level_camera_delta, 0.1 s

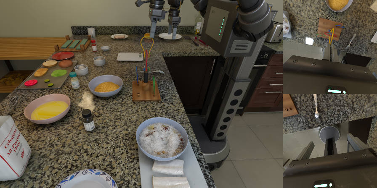R 208 304 1133, 0 100 0, -9 0 100, 110. L 55 222 825, -10 99 0, -5 0 100, 2. Camera 559, 1 58 82, 100 -1 0

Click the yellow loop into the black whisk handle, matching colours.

R500500500 L501525501500500500498
